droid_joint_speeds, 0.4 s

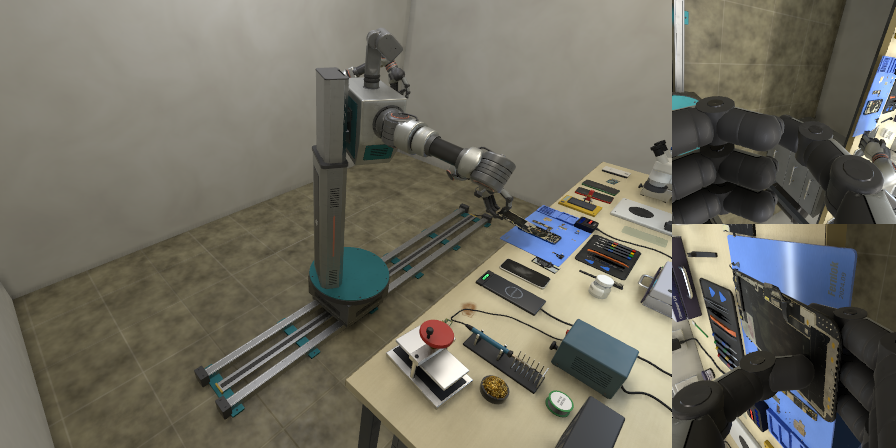R joints 87 65 -124 139 28 -108 -40, 476 -449 94, 40 -67 -63, -33 54 -78, 0, tips 0 7 127, 23 20 147, 0 19 146, -23 19 147. L joints 141 104 -113 122 -66 83 -27, 379 383 316, 39 -51 -77, 47 -61 64, 0, tips 0 1 145, 23 -11 108, 0 -11 108, -23 -11 108. Torso joints 604. Base. Camera -459 -1457 827, 21 80 -56, 97 -24 2

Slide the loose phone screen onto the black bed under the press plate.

[0.00, 0.00, 0.00, 0.00, 0.00, 0.00, 0.00, 1.00, 0.000, 0.030, -0.023, 0.000, 0.000, 0.000, 0.000, 0.021, 0.006, 0.000, 0.000, 0.000, 0.00, 0.00, 0.00, 0.00, 0.00, 0.00, 0.00, 1.00, 0.000, 0.000, 0.000, 0.000, 0.000, 0.000, 0.000, 0.000, 0.000, 0.000, 0.000, 0.000, 0.000, 0.000, 0.000, -0.304]
